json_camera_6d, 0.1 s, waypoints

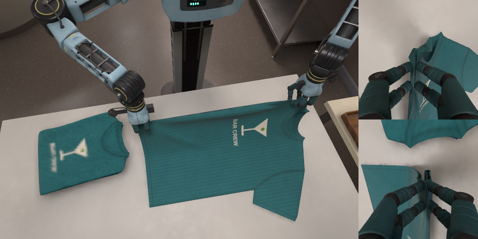R -132 29 748, 3 55 84, -17 -82 54, 1, tips 18 3 129, 19 20 129, -19 22 130, -19 6 127. L 455 -66 789, 3 54 84, 17 82 -54, 1, tips 19 3 130, 19 -15 131, -19 -17 129, -19 1 128. Base. Camera 852, -1 -41 -91
{"right": {"position": [-0.132, 0.029, 0.748], "rotation": [-0.986, 0.156, -0.067, -0.167, -0.822, 0.544], "gripper": 0.001, "thumb": [0.018, 0.003, 0.129], "index": [0.019, 0.020, 0.129], "middle": [-0.019, 0.022, 0.130], "ring": [-0.019, 0.006, 0.127]}, "left": {"position": [0.455, -0.066, 0.789], "rotation": [0.984, -0.164, 0.066, 0.173, 0.823, -0.540], "gripper": 0.001, "thumb": [0.019, 0.003, 0.130], "index": [0.019, -0.015, 0.131], "middle": [-0.019, -0.017, 0.129], "ring": [-0.019, 0.001, 0.128]}, "base": [0.000, 0.000, 0.000]}

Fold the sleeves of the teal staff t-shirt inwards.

{"right": {"position": [-0.135, 0.016, 0.776], "rotation": [-0.985, 0.156, -0.068, -0.167, -0.806, 0.569], "gripper": 0.000, "thumb": [0.019, 0.025, 0.113], "index": [0.019, -0.016, 0.109], "middle": [-0.019, -0.014, 0.110], "ring": [-0.019, 0.033, 0.101]}, "left": {"position": [0.452, -0.078, 0.816], "rotation": [0.985, -0.159, 0.065, 0.168, 0.805, -0.570], "gripper": 0.000, "thumb": [0.019, -0.023, 0.112], "index": [0.019, 0.025, 0.103], "middle": [-0.019, 0.016, 0.110], "ring": [-0.019, -0.030, 0.103]}, "base": [0.000, 0.000, 0.000]}
